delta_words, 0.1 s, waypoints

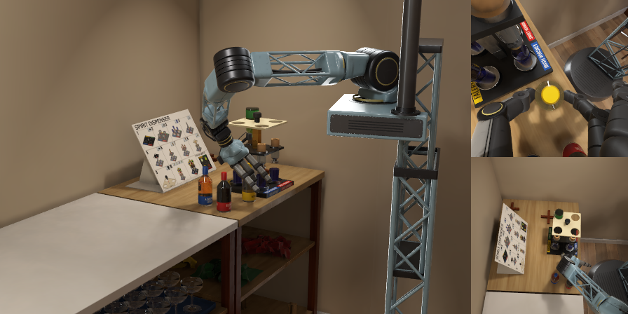R 53 736 2610, 47 85 25, 47 0 -88, 49, tips 0 -37 176, 30 116 164, 0 35 178, -30 117 164. Base. Camera 827, 0 24 97, 100 -1 0

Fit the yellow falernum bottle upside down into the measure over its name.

R left 39 up 23 away 18 tipnear 8 ccw 11 tipleft 4 close 14t500514497i500490507m500479495r500490507 B500500500
